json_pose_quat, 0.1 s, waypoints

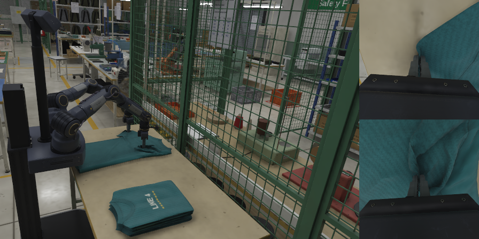R 585 -2 29, 0 0 -100, -33 -94 0, 4. L 583 320 14, 0 0 -100, 1 -100 0, 3. Base. Camera -93 -1622 904, 47 81 -35, 87 -48 8
{"right": {"position": [0.585, -0.002, 0.029], "rotation": [0.000, 0.986, -0.166, -0.002], "gripper": 0.004}, "left": {"position": [0.583, 0.320, 0.014], "rotation": [0.001, 1.000, 0.003, -0.001], "gripper": 0.003}, "base": [0.000, 0.000, 0.000]}

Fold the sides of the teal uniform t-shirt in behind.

{"right": {"position": [0.589, 0.005, 0.028], "rotation": [-0.002, 0.987, -0.161, -0.001], "gripper": 0.003}, "left": {"position": [0.583, 0.320, 0.012], "rotation": [0.001, 1.000, 0.002, 0.003]}, "base": [0.001, 0.000, 0.000]}
